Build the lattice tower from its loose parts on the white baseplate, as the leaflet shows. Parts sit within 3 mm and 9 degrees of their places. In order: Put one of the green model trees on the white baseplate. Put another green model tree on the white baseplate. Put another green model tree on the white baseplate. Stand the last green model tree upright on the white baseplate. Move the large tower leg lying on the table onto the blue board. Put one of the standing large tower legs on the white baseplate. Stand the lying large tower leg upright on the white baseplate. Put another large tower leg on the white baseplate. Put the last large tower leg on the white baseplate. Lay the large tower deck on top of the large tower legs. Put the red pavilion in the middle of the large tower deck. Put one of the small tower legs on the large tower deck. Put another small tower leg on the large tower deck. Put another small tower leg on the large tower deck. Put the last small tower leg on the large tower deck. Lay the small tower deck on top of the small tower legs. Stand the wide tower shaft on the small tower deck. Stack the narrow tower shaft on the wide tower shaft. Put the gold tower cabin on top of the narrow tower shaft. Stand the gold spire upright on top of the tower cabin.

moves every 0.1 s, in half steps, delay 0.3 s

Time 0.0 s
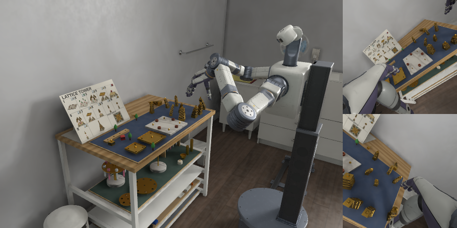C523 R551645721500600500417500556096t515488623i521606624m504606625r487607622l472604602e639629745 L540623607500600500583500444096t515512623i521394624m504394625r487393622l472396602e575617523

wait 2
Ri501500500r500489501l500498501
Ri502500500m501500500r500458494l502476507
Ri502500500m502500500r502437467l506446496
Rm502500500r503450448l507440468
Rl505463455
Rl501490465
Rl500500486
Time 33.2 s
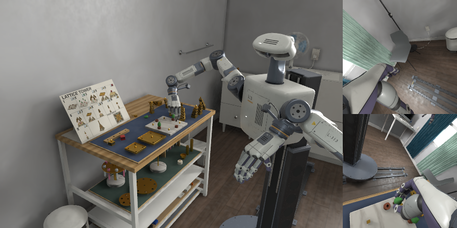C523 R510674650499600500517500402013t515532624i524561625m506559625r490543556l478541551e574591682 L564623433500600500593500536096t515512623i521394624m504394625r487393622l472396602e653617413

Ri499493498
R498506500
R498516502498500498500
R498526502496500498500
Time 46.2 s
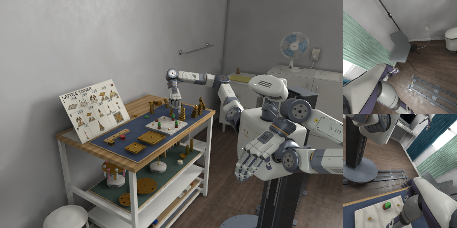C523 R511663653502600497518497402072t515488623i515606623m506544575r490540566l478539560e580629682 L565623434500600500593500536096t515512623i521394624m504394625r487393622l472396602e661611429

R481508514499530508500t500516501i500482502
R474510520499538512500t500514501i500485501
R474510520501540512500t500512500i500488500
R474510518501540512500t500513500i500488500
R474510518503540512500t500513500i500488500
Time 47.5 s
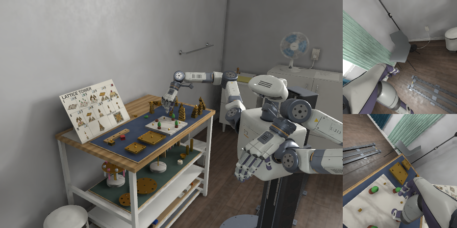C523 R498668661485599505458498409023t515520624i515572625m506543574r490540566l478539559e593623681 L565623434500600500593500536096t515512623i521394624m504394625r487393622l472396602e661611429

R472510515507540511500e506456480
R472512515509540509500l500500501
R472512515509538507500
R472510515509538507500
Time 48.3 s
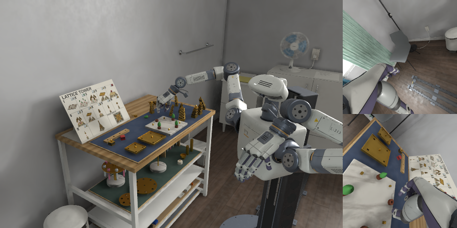C523 R486672669481595526416498446021t515522624i515572625m506543574r490540566l479539560e594608673 L565623434500600500593500536096t515512623i521394624m504394625r487393622l472396602e661611429

R472510515512536505500e419426404
R473510513510534503500e418446410
R473510512508534501500e432470437
R473510513510534501500e441490462
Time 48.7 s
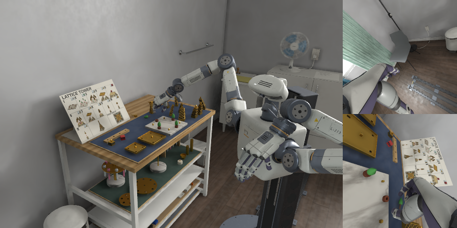C523 R481674672486592537406499467021t515522624i515572625m506543574r490540566l479539560e583592659 L565623434500600500593500536096t515512623i521394624m504394625r487393622l472396602e661611429

R472510515510536503500e446500473
R470510517512538501500e446508481
R468510517512540501500e446518493
R466508519512540499500e447526503
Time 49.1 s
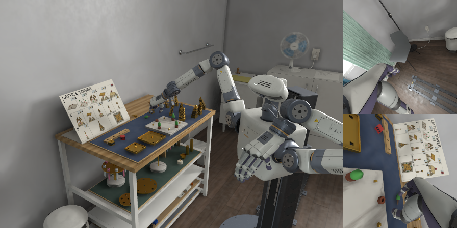C523 R477676675495589545401500489021t515522624i515572625m506543574r490540566l479539560e569585647 L565623434500600500593500536096t515512623i521394624m504394625r487393622l472396602e661611429

R466510519512540499500e445532505
R468510519512540497500e443536505
R468512519512538497500e440540502
R468512519511538495500e438544500
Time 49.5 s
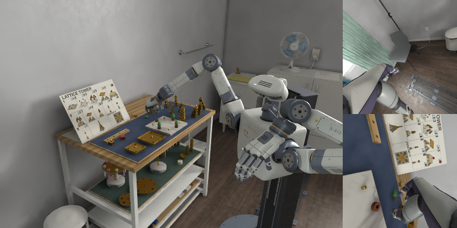C523 R470678679509585552402500518021t515522624i515572625m506543574r490540566l479539560e559588645 L565623434500600500593500536096t515512623i521394624m504394625r487393622l472396602e661611429

R466512517511538495500e436550500
R468510517511538495500e436552496
R468512519511540495500e432560494
R468512521509540493500e431566487
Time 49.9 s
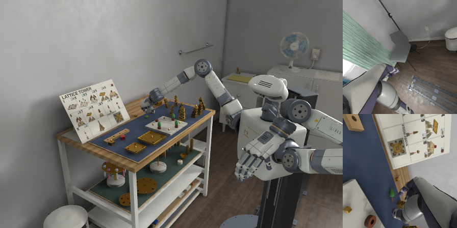C523 R465680683525581553410500543021t515522624i515572625m506543574r490540566l479539560e547596646 L565623434500600500593500536096t515512623i521394624m504394625r487393622l472396602e661611429

R468514521509540493500e429574483
R470516521509538491500e430578473
R476520522509538491500
R484524521507538491500
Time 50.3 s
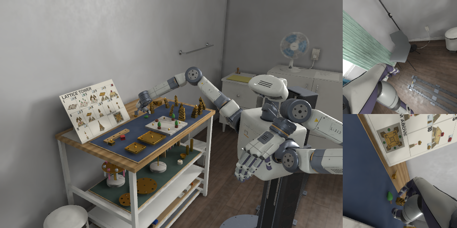C523 R459682686542576549425500566021t515522624i515572625m506543574r490540566l479539560e534607644 L565623434500600500593500536096t515512623i521394624m504394625r487393622l472396602e661611429

R491524515505532492500
hold
hold
R502496500502500500500
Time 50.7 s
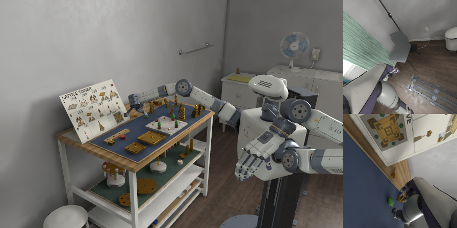C523 R456686690559571539444500583021t515522624i515572625m506543574r490540566l479539560e521623638 L565623434500600500593500536096t515512623i521394624m504394625r487393622l472396602e661611429

hold
hold
hold
hold
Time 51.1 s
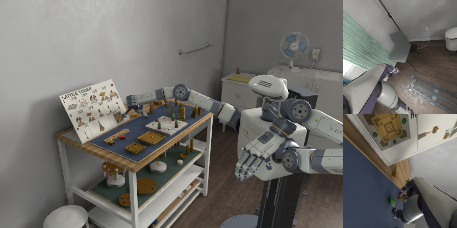C523 R456686690561570537448500585021t515522624i515572625m506543574r490540566l479539560e517629636 L565623434500600500593500536096t515512623i521394624m504394625r487393622l472396602e661611429

R506508505500500502500
R511518509498502504500
R515524511
R513522509t500505500i500495500
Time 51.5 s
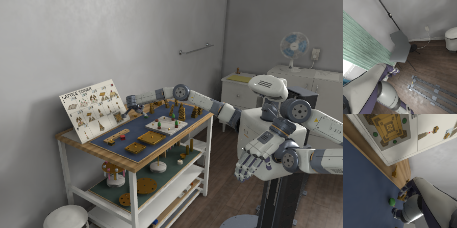C523 R456687691561570537448500585021t515522624i515572625m506543574r490540566l479539560e517629636 L565623434500600500593500536096t515512623i521394624m504394625r487393622l472396602e661611429

R510520505t500505499i500496499m500500499
R508516505t500504500i500496500m501500500
R504510502t500505499i500495499m500500499r500500499l500500499
Rt500500501i500499500m500500501r501500500l501500500
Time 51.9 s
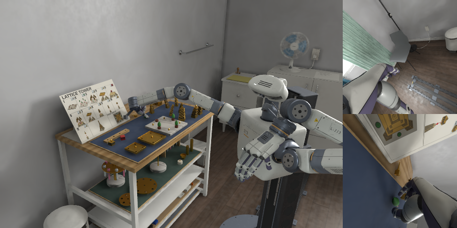C523 R458691692561571536449500586018t515524624i515570625m506543574r490540566l479539560e519628638 L565623434500600500593500536096t515512623i521394624m504394625r487393622l472396602e661611429

Rt500505499i500495499m500500499r500500499l500500499
Rt501509498i501491498m500500497r500500497l501500498
Rt501515496i502485496l501500497
Rt501513496i502487496m500500497r500500497
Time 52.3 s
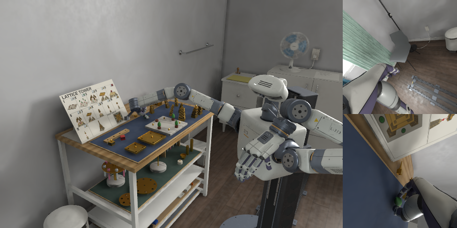C523 R459693693561571536449500586012t515528624i515567625m506543574r490540566l479539559e519629639 L565623434500600500593500536096t515512623i521394624m504394625r487393622l472396602e661611429

Rt501513496i502487496m500500497r500500497l501500497
R500492500t501514496m500500497r500500497
R500476500i502487496m500500497r500500497l500500498
R504464498497496508500m500500497r500500497l500500498
